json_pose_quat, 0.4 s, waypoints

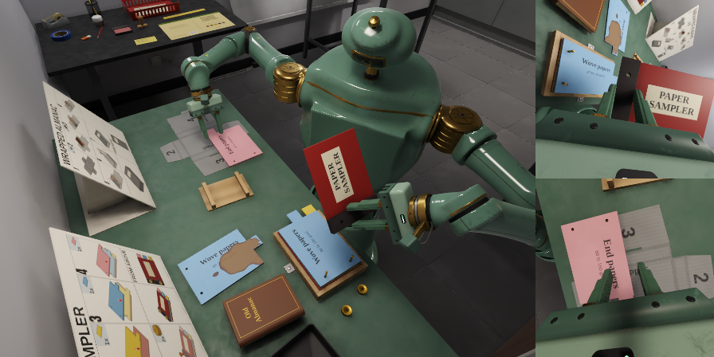R 258 -456 64, 20 34 -92, 87 -49 1, 44. L 483 105 218, 3 -81 -58, -32 -56 76, 31. Base. Camera 926 138 773, -59 -33 -74, -49 87 0
{"right": {"position": [0.258, -0.456, 0.064], "rotation": [0.098, -0.847, -0.493, -0.173], "gripper": 0.044}, "left": {"position": [0.483, 0.105, 0.218], "rotation": [0.448, 0.879, -0.137, 0.086], "gripper": 0.031}, "base": [0.000, 0.000, 0.000]}

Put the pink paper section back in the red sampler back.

{"right": {"position": [0.204, -0.521, 0.056], "rotation": [0.107, -0.847, -0.489, -0.180]}, "left": {"position": [0.483, 0.105, 0.219], "gripper": 0.000}}
